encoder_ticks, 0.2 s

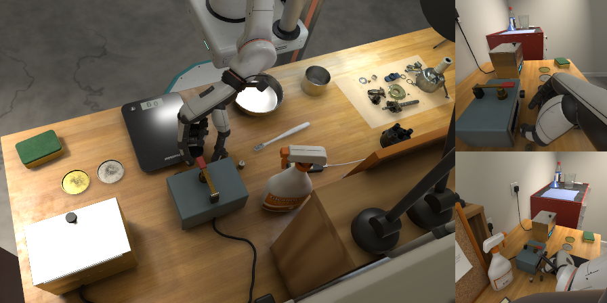R joints -73 15 135 86 -44 26, 343 490 43, 17 59 -79, 97 -23 4, 22, tips 21 36 177, 22 97 178, 9 61 105, -14 57 93, -31 55 85. Torso joints 449. Camera 525 877 854, -27 -41 -87, -92 38 10
1215,2222,3587,3030,1546,2340,22,21,36,177,22,97,178,9,61,105,-14,57,93,-31,55,85,449

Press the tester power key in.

1211,2235,3572,3037,1544,2337,22,22,36,177,21,97,178,9,61,105,-14,57,93,-30,55,85,449
